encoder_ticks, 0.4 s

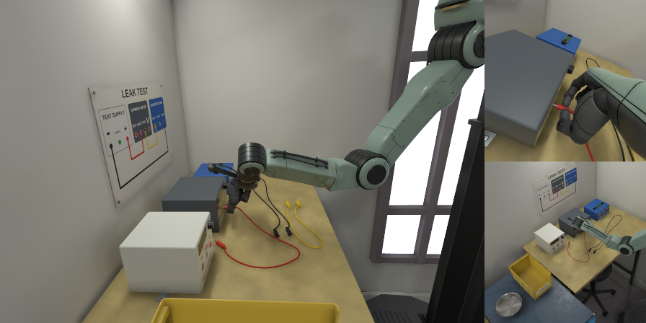R joints -20 33 75 -41 -102 103, 724 81 41, 29 1 -96, 3 -100 0, 0, tips 22 43 128, 27 67 131, 8 54 76, -14 52 67. Torso joints 639. Camera 567 820 457, 14 -94 -32, -99 -13 -5
1821,2426,2899,1580,888,3221,0,22,43,128,27,67,131,8,54,76,-14,52,67,639

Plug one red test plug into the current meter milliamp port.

1822,2452,2855,1584,904,3231,0,25,57,121,28,51,121,8,54,75,-14,52,67,639
